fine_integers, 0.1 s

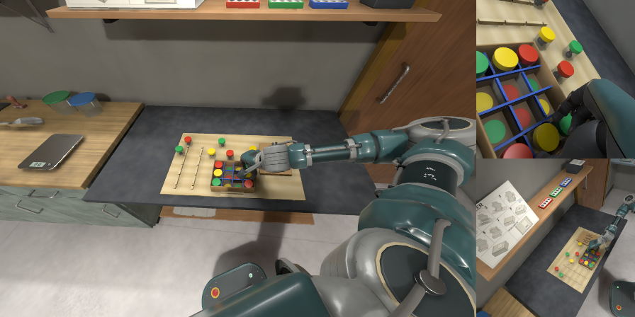R 439 -196 64, 0 0 -100, 99 16 0, 26, tips 16 19 125, 15 75 126, 7 43 69, -10 41 61, -21 40 56. Base. Head -21 52. Camera 123 -32 609, 57 -22 -79, -36 -93 0
43928,-19608,6398,20313,23956,21,2570,1593,1855,12450,1497,7524,12585,656,4326,6858,-969,4107,6116,-2091,4020,5554,0,0,0,-3669,9063

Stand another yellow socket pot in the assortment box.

45554,-20629,8768,20004,24228,27,2761,1456,1622,12453,1502,7562,12583,653,4325,6913,-982,4078,6159,-2052,3969,5596,-15,-19,-2,-3667,9063
